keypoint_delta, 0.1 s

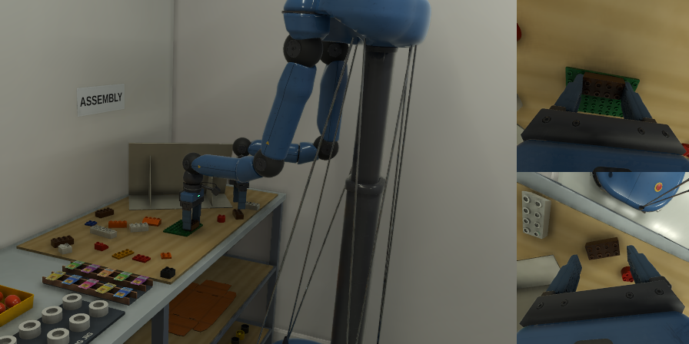R -39 622 1936, 0 100 0, 25 0 -97, 78. L -204 651 1757, 0 100 0, -34 0 -94, 62. Base. Camera 690, 1 25 97, 100 -6 0

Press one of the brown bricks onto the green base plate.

R497501501501500499501500499 L501516499506500507499501489 B500500500
